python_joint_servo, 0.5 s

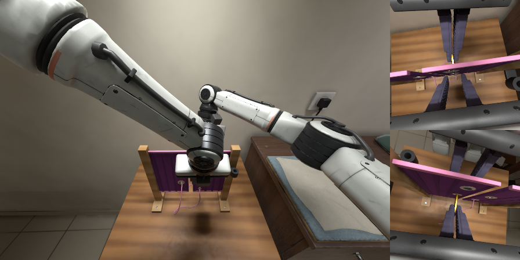R joints 86 7 -79 57 101 -103 -130, 486 -19 980, -34 12 -93, -1 99 14, 5. L joints 137 -7 -131 110 109 -42 99, 421 -18 978, 34 1 -94, 1 -100 0, 32. Torso joints 389. Base. Head 0 35. Camera 158 0 1374, 82 0 -58, 0 -100 0
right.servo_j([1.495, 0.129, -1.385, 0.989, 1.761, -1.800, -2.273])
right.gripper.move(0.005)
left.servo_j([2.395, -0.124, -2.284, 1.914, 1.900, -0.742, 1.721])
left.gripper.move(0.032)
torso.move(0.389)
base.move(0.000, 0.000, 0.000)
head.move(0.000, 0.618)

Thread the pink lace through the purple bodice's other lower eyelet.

right.servo_j([1.470, 0.194, -1.367, 1.148, 1.772, -1.784, -2.178])
right.gripper.move(0.000)
left.servo_j([2.395, -0.125, -2.284, 1.913, 1.901, -0.742, 1.721])
